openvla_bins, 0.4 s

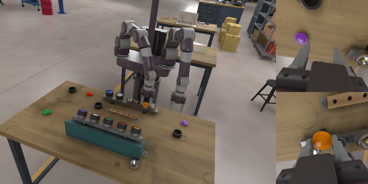R 59 81 1404, -10 84 53, -94 -26 23, 50. L 259 120 1337, -9 85 53, -94 -25 24, 61. Base. Camera 1752, 10 -84 -53

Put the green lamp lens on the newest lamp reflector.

153 131 127 128 128 128 109 134 130 125 128 128 128 164 128 128 128
